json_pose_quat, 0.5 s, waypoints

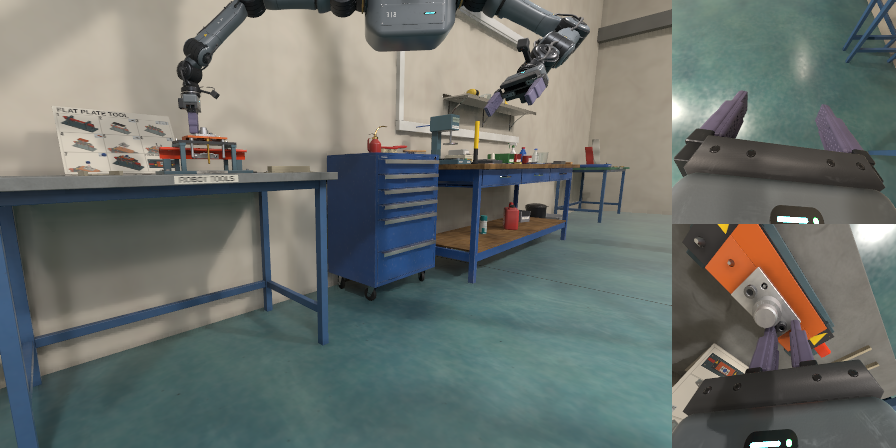R 105 -814 1024, 0 0 -100, 95 30 0, 20. L 478 187 1028, 53 -58 -62, -80 -59 -12, 94. Base. Camera 1380 -194 869, -99 -6 -16, -6 100 -1
{"right": {"position": [0.105, -0.814, 1.024], "rotation": [0.001, -0.590, -0.807, 0.001], "gripper": 0.020}, "left": {"position": [0.478, 0.187, 1.028], "rotation": [0.147, 0.791, -0.427, 0.413], "gripper": 0.094}, "base": [0.000, 0.000, 0.000]}

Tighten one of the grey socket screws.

{"right": {"position": [0.109, -0.809, 1.023], "rotation": [0.000, -0.172, -0.985, 0.001]}}
